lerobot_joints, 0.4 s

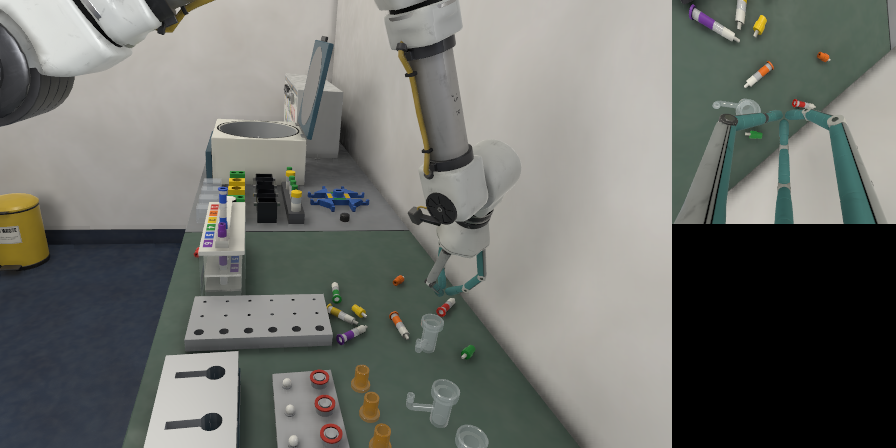R joints -2 123 -86 101 62 25 96, 193 -805 112, 39 -14 -91, 42 -86 31, 5, tips 0 -9 200, 8 5 199, -7 5 199. Torso joints 401. Base. Camera -460 -444 541, 89 -19 -40, -18 -98 8
{"j1.pos": -1.6, "j2.pos": 123.3, "j3.pos": -86.2, "j4.pos": 100.8, "j5.pos": 61.6, "j6.pos": 25.4, "j7.pos": 96.1, "grip.pos": 3, "thumb_x.pos": 0.0, "thumb_y.pos": -9.3, "thumb_z.pos": 199.8, "index_x.pos": 7.8, "index_y.pos": 4.5, "index_z.pos": 199.4, "middle_x.pos": -7.5, "middle_y.pos": 4.6, "middle_z.pos": 199.5, "t1.pos": 401.3, "forward.pos": 0.0, "left.pos": 0.0, "turn_left.pos": 0.0}

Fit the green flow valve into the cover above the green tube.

{"j1.pos": -16.9, "j2.pos": 114.1, "j3.pos": -87.8, "j4.pos": 83.2, "j5.pos": 57.2, "j6.pos": 43.4, "j7.pos": 127.5, "grip.pos": 3, "thumb_x.pos": 0.0, "thumb_y.pos": -9.4, "thumb_z.pos": 199.8, "index_x.pos": 7.5, "index_y.pos": 4.5, "index_z.pos": 199.8, "middle_x.pos": -7.7, "middle_y.pos": 4.8, "middle_z.pos": 199.6, "t1.pos": 400.8, "forward.pos": 0.0, "left.pos": -0.1, "turn_left.pos": 0.0}
